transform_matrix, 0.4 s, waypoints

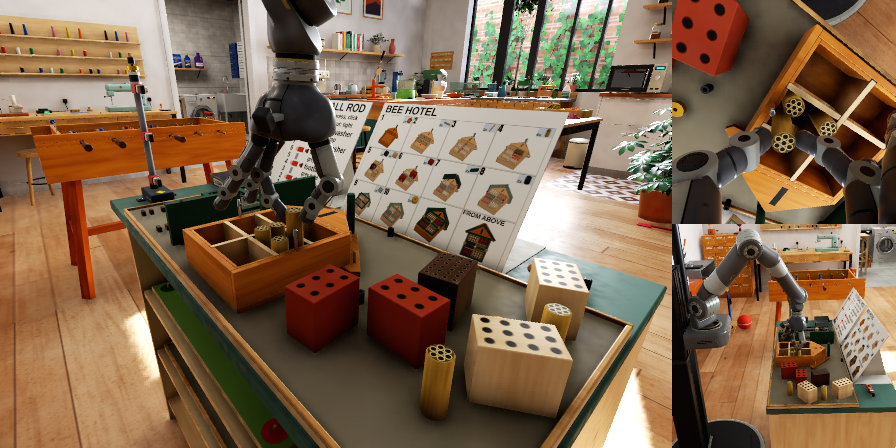R 511 73 135, -2 6 -100, -40 91 6, 21, tips 0 -24 175, 30 108 170, 0 21 177, -30 95 176. Camera 186 -328 309, 67 65 -36, 69 -72 0
matrix: -0.915 -0.403 -0.020 0.511 -0.404 0.913 0.061 0.073 -0.006 0.064 -0.998 0.135; gripper: 0.021; thumb: 0.000 -0.024 0.175; index: 0.030 0.108 0.170; middle: 0.000 0.021 0.177; ring: -0.030 0.095 0.176

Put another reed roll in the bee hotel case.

matrix: -0.914 -0.406 -0.006 0.510 -0.406 0.913 0.050 0.072 -0.015 0.048 -0.999 0.106; gripper: 0.006; thumb: 0.000 -0.018 0.173; index: 0.030 0.109 0.169; middle: 0.000 0.014 0.175; ring: -0.030 0.094 0.176
